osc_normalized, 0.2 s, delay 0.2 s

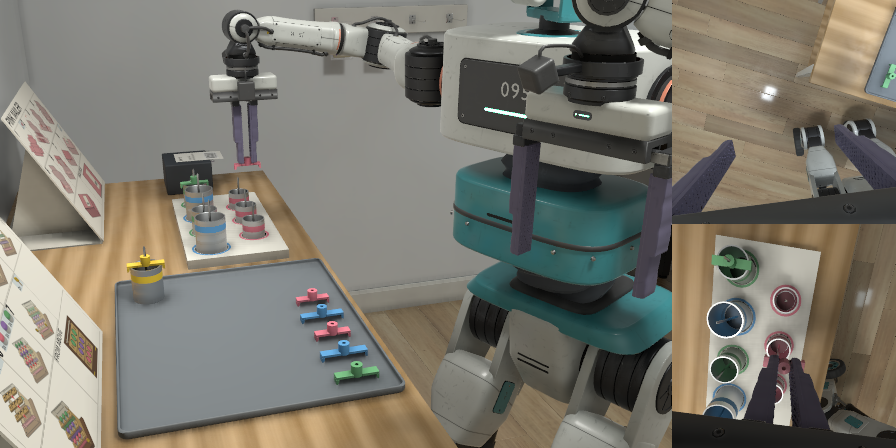R 173 -631 953, 0 1 -100, -91 41 0, 15. L 362 247 1056, 0 0 -100, 0 -100 0, 128. Base. Camera 991 607 1351, -61 -71 -35, -76 65 -1

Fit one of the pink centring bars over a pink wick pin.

[-0.050, -0.152, -0.091, 0.000, 0.000, 0.000, 0.88, 0.000, 0.000, 0.000, 0.000, 0.000, 0.000, -1.00, 0.000, 0.000, 0.000]
